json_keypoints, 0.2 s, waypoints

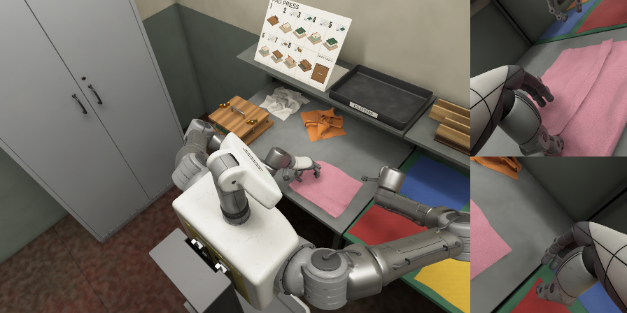R 702 -110 857, 0 0 -100, 94 34 0, 31, tips 15 27 134, 25 74 135, 7 74 135, -11 43 71. L 579 166 807, 13 -8 -99, -85 50 -16, 59, tips 12 -13 134, 26 -88 135, 7 -89 135, -11 -43 71. Base. Camera -159 -349 2050, 37 53 -76, 71 -69 -14
{"right": {"points": [701.8, -109.4, 977.3, 678.0, -118.5, 857.3, 725.5, -101.2, 857.3], "thumb": [14.7, 27.1, 133.9], "index": [25.5, 73.5, 135.4], "middle": [6.8, 74.2, 135.4], "ring": [-10.7, 43.3, 71.2]}, "left": {"points": [562.6, 176.2, 925.1, 544.7, 186.3, 800.4, 612.4, 146.6, 812.7], "thumb": [12.4, -12.8, 134.0], "index": [25.8, -88.4, 135.4], "middle": [6.8, -88.5, 135.0], "ring": [-10.6, -43.3, 71.0]}, "base": [0.0, 0.0, 0.000]}

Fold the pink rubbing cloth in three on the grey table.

{"right": {"points": [701.6, -109.3, 977.3, 677.7, -118.5, 857.3, 725.4, -101.1, 857.2], "thumb": [14.7, 27.1, 134.5], "index": [25.6, 73.9, 135.6], "middle": [6.7, 74.0, 135.4], "ring": [-10.7, 43.7, 71.0]}, "left": {"points": [574.4, 175.9, 933.3, 556.2, 186.2, 808.5, 624.6, 146.0, 821.0], "thumb": [12.5, -11.7, 133.3], "index": [25.8, -87.9, 135.4], "middle": [6.8, -88.6, 135.0], "ring": [-10.6, -43.6, 70.3]}, "base": [-0.3, -0.4, 0.000]}
